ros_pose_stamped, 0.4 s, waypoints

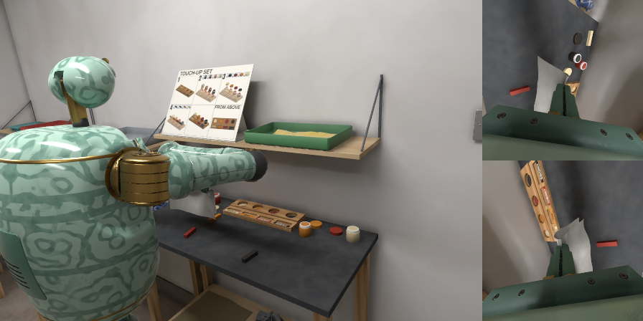R 440 2 196, 61 0 -80, -80 1 -61, 2. L 437 187 194, 60 -1 -80, 80 0 60, 2. Base. Camera -308 -798 613, 74 61 -28, 61 -79 -9
right_pose: {position: {x: 0.4405, y: 0.0015, z: 0.1960}, orientation: {x: -0.665, y: 0.675, z: -0.225, w: 0.227}}
right_gripper: {position: 0.0022}
left_pose: {position: {x: 0.4375, y: 0.1869, z: 0.1941}, orientation: {x: 0.672, y: 0.669, z: 0.224, w: 0.227}}
left_gripper: {position: 0.0022}
base: {forward: 0.0000, left: 0.0000, turn_left: 0.000}

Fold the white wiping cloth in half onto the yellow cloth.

right_pose: {position: {x: 0.4409, y: 0.0012, z: 0.1963}, orientation: {x: -0.666, y: 0.675, z: -0.225, w: 0.224}}
right_gripper: {position: 0.0000}
left_pose: {position: {x: 0.4375, y: 0.1853, z: 0.1944}, orientation: {x: 0.672, y: 0.669, z: 0.225, w: 0.227}}
left_gripper: {position: 0.0000}
base: {forward: -0.0008, left: -0.1013, turn_left: 0.002}
